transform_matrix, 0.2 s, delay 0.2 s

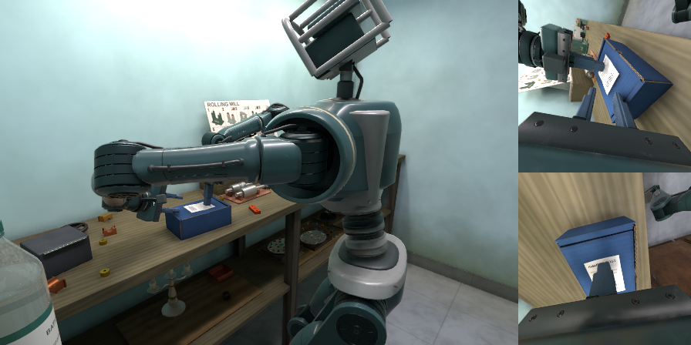R 469 -19 83, 6 15 -99, -93 38 0, 0. L 509 85 104, -10 -92 -38, 4 38 -92, 31. Base. Camera -123 723 449, 45 -85 -27, -88 -47 0
right matrix: -0.375 -0.925 0.061 0.469 -0.912 0.380 0.154 -0.019 -0.166 0.002 -0.986 0.083; gripper: 0.000
left matrix: -0.994 0.040 -0.099 0.509 0.107 0.381 -0.918 0.085 0.001 -0.924 -0.383 0.104; gripper: 0.031
base: 0.000 0.000 0.000

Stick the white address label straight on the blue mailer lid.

right matrix: -0.374 -0.925 0.060 0.475 -0.912 0.379 0.157 -0.003 -0.168 0.004 -0.986 0.093
left matrix: -0.994 0.044 -0.096 0.539 0.106 0.424 -0.899 0.157 0.002 -0.904 -0.427 0.149; gripper: 0.059
